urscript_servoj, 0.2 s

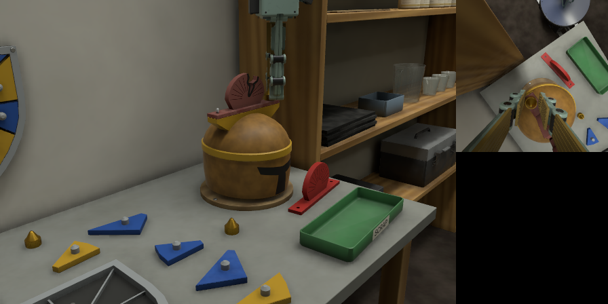R joints -33 43 100 0 37 -15, 696 439 237, 0 0 -100, -74 67 0, 33. Torso joints 212. Camera 49 1241 420, 68 -67 -32, -71 -71 -3
servoj([-0.5821, 0.7537, 1.7416, 0.0023, 0.6422, -0.2573])
rq_move(207)
set_torso([0.212])

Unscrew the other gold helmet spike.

servoj([-0.5867, 0.7531, 1.7426, -0.0010, 0.6416, 0.0806])
